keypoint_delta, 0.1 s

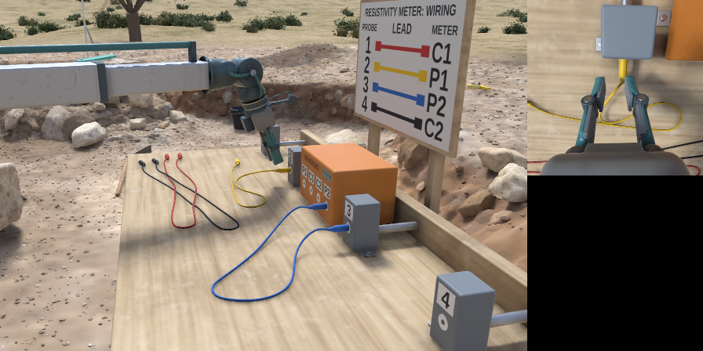R 29 335 1218, 33 94 10, 30 0 -95, 28. Base. Camera 411, 0 30 95, 100 0 0

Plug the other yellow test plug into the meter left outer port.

R486491512486500510502500518 B500500500
